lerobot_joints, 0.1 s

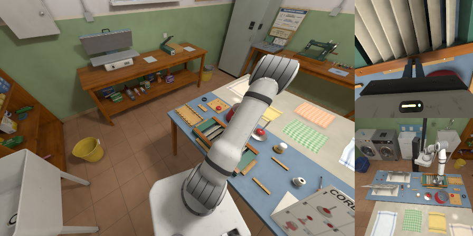R joints 57 40 110 -1 30 26, 335 -419 66, -1 0 -100, 99 14 -1, 8. Torso joints 603. Base. Camera -2 125 772, 63 -21 -75, -32 -95 0
{"j1.pos": 56.5, "j2.pos": 40.5, "j3.pos": 110.2, "j4.pos": -0.7, "j5.pos": 29.8, "j6.pos": 26.2, "grip.pos": 7, "t1.pos": 603.5, "forward.pos": 0.0, "left.pos": 0.0, "turn_left.pos": 0.0}

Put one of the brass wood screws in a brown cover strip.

{"j1.pos": 56.4, "j2.pos": 40.5, "j3.pos": 110.4, "j4.pos": -0.1, "j5.pos": 29.1, "j6.pos": 31.2, "grip.pos": 0, "t1.pos": 603.4, "forward.pos": -0.1, "left.pos": 0.0, "turn_left.pos": 0.0}
